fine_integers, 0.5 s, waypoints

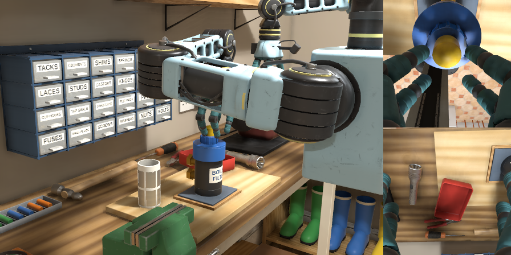R 375 -280 295, 0 0 -100, 0 100 0, 112, tips 19 -66 131, 19 66 131, -19 66 131, -19 -66 131. L 412 -68 206, -1 0 -100, 5 -100 0, 35, tips 19 26 131, 19 -26 131, -19 -26 131, -19 26 130. Base. Camera -144 830 474, 56 -79 -24, -82 -58 1
37510,-28008,29482,-11,-31403,-47,11170,1858,-6589,13114,1857,6575,13119,-1857,6574,13120,-1857,-6573,13120,41160,-6815,20560,31389,813,-99,3511,1888,2574,13060,1857,-2557,13050,-1857,-2622,13080,-1857,2554,13045,0,0,0

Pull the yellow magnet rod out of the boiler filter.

37519,-27996,29481,-10,-31412,-26,11170,1858,-6583,13117,1857,6567,13123,-1857,6567,13123,-1857,-6567,13123,41092,-6869,20593,31384,814,-110,3983,1889,2751,13093,1857,-2797,13106,-1857,-2749,13136,-1857,2792,13101,6,6,2
